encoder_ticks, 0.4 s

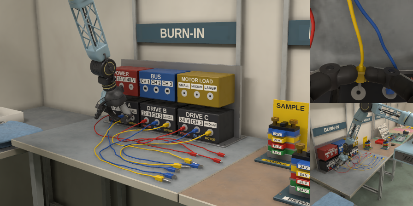R joints -9 68 4 89 5 1 -95, 845 180 896, 36 13 -92, -18 98 7, 8, tips 0 -17 157, 30 127 155, 0 14 159, -30 126 156. Torso joints 772. Camera -127 -1266 1330, 62 76 -20, 77 -63 -3
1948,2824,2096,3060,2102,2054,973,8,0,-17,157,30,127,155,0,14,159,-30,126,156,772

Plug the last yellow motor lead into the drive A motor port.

1947,2837,2095,3019,2101,2083,978,0,0,-10,153,30,127,155,0,2,152,-30,126,156,772
